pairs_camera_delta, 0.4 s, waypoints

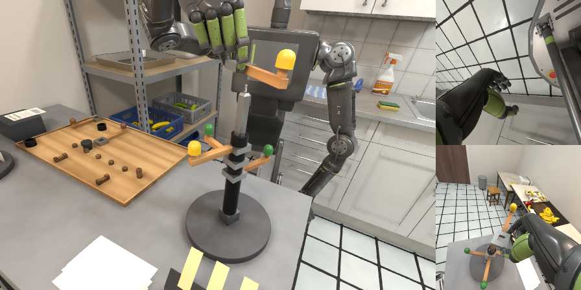R 26 -141 368, 26 76 59, 41 47 -78, 21, tips 14 22 124, 14 71 125, 7 45 63, -10 43 56, -22 42 51. L 432 347 1169, 24 2 97, -20 -98 7, 50, tips 15 -14 125, 21 -79 126, 4 -80 125, -12 -80 122, -28 -82 109. Base. Camera 1327, 7 -86 -51

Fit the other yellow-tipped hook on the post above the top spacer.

R: position x=-2 y=+0 z=+0 grip=-16 thumb thumb_x=+2 thumb_y=+27 thumb_z=-8 index index_x=+5 index_y=-28 index_z=-9 middle middle_x=+0 middle_y=+0 middle_z=+0 ring ring_x=+0 ring_y=+0 ring_z=+0 little little_x=+0 little_y=+0 little_z=+0 | L: position x=+0 y=+0 z=+0 grip=-1 thumb thumb_x=+0 thumb_y=+1 thumb_z=+0 index index_x=+0 index_y=+0 index_z=+0 middle middle_x=+0 middle_y=+1 middle_z=+0 ring ring_x=+0 ring_y=+0 ring_z=+0 little little_x=+0 little_y=+0 little_z=+0 | base forward=+12 left=-60 turn_left=+9.6
